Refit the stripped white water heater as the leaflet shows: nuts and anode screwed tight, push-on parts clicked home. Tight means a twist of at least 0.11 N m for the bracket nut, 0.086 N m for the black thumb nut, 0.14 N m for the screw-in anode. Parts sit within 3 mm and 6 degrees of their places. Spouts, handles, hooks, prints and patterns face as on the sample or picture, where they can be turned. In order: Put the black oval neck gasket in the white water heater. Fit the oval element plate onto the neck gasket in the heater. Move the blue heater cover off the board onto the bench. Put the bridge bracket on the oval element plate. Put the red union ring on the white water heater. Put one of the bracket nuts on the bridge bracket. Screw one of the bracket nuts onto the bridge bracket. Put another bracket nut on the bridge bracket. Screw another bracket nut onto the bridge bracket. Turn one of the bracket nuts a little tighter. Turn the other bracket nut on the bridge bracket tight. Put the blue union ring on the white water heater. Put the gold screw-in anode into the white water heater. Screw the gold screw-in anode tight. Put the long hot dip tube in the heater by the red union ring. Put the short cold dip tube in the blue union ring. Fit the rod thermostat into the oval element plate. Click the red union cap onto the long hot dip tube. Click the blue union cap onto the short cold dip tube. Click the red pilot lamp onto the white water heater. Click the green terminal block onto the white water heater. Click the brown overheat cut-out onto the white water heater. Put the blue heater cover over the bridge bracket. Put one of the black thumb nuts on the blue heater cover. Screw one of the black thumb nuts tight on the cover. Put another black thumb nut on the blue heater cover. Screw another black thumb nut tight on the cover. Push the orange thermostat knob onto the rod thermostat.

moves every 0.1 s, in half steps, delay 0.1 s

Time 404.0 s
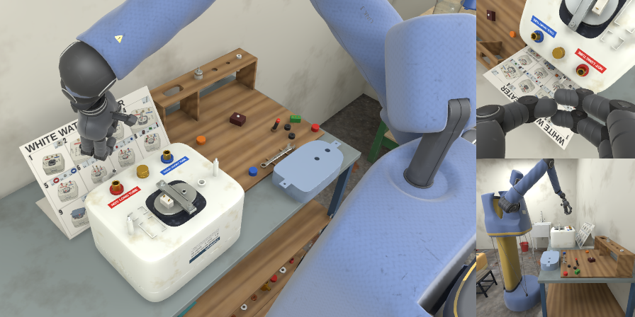C545 R437683450495590543475541412000t500491657i515507659m485504659e527557457

Rt500499501i500501501m500501501
Rt500499501
hold
Rt500502499i500499499m500498499
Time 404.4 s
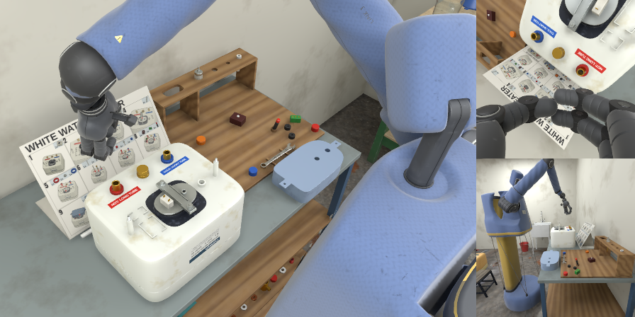C545 R437683450495590543475541412000t500490658i515507659m485505660e527557457

Ri500498499
hold
R498504502498492498500t500502499
R493516508494482494500t500499500i500501501m500501500
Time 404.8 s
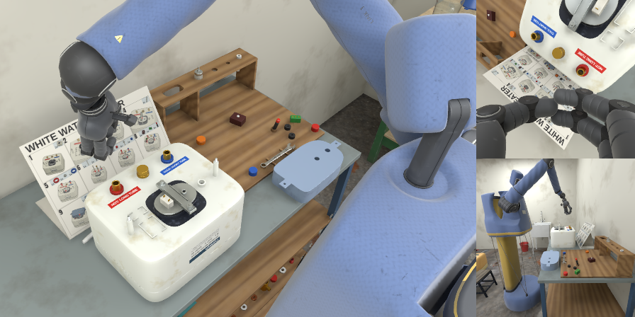C545 R437683450495590543475541412000t500491657i515506659m485505659e527557457

R485530519487468491500t500494505i500507505m500506505
R480540527483456489500t500473515i500526514m500524512
R478542531479448487500t500448519i500548517m500550517e514530565
R478542527479444487500t500446512i500551512m500554512e512532559
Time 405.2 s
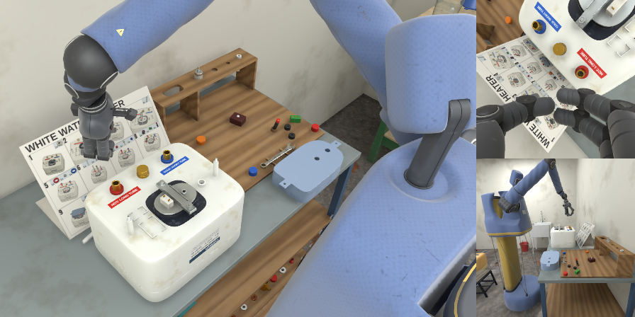C545 R433691455492594532503533406022t500475668i515522669m485519668e529562469

R478538525479444487500t500463504e510534556
R479538521479444487500i500521501m500522501e503538548
R479532523479444487500t500495499e496536538
R481532521479444485500e490536527
